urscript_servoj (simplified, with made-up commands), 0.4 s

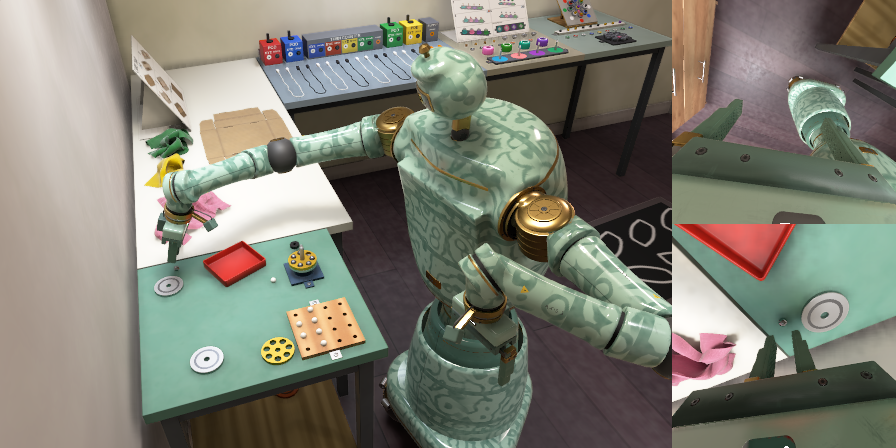R joints 86 38 -60 61 88 -104 -100, 696 -383 54, 26 -15 -95, 49 87 0, 23. L joints 87 84 -58 144 151 -128 107, 313 320 136, -9 0 -100, 0 -100 0, 110. Torso joints 213. Base. Camera 843 780 924, -38 -71 -59, -87 50 -4
right: servoj([1.4964, 0.6616, -1.0559, 1.0648, 1.5440, -1.8205, -1.7526])
right: rq_move(202)
left: servoj([1.5120, 1.4739, -1.0167, 2.5095, 2.6337, -2.2342, 1.8597])
left: rq_move(0)
set_torso([0.213])
set_base([0.000, 0.000, 0.0000])

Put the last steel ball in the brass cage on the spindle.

right: servoj([1.4914, 0.6484, -1.0548, 1.0321, 1.5155, -1.7854, -1.7868])
left: servoj([1.5114, 1.4741, -1.0169, 2.5089, 2.6333, -2.2338, 1.8587])
